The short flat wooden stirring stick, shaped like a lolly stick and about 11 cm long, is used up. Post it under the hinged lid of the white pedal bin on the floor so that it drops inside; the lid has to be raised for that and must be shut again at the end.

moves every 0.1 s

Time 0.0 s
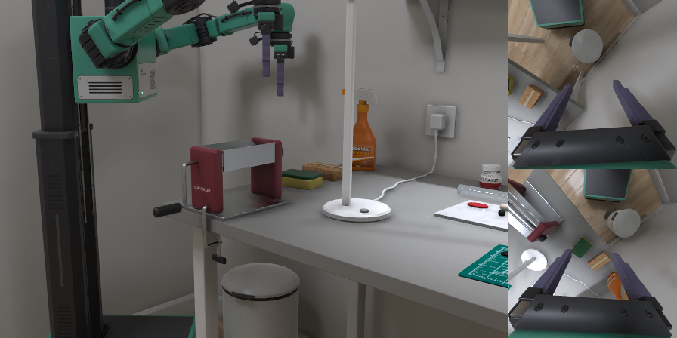C511 R512511614500600500502500600080e466464559 L523530699500600500502500600080e459481737

R499499500 L499499500500500500492
L499502493500502499500
L501506483499506497477
R499500499 L503511472498509495500
L504515462498512493485
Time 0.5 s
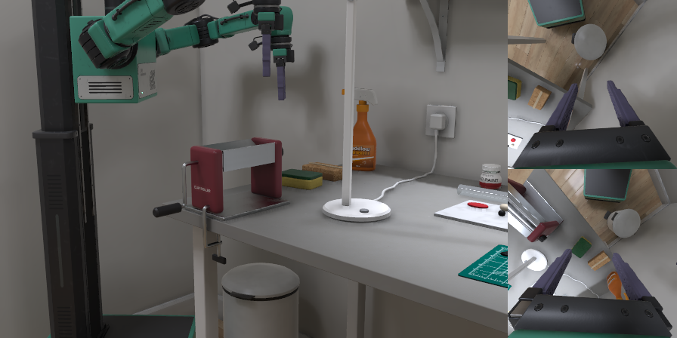C511 R512511614500600500502500600080e466464559 L524533691505600498512501599043e460482736

L504517457497514492500
L504518455497515491488
L504518455497515491500e512506489
L505517456496515491500e512505488
L509516457495515491500e513506486
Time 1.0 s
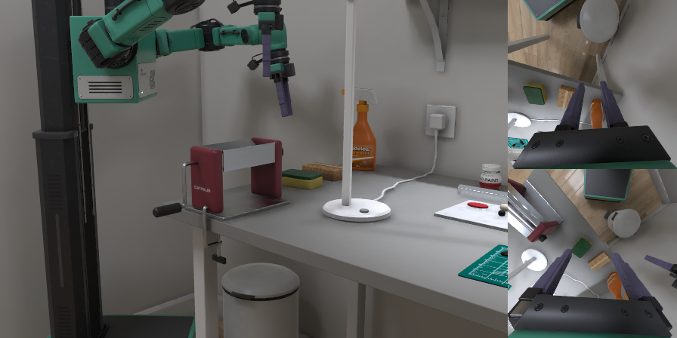C511 R512511614500600500502500600080e466464559 L528543667519598490539502592030e466485730

L514516458495514491500
L517516458495514491500
L519515459494514490497
L520514459494514490500
L519514459494514490500
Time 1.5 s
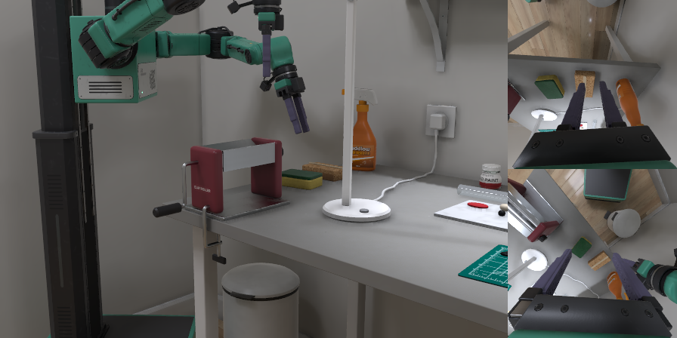C511 R512511614500600500502500600080e466464559 L538552644529592475562502578027e474490720

L517517463494512491497e510513480
L515521470495510492494e508512482
L510522480497507494500
L504521491
L502513498499501498500
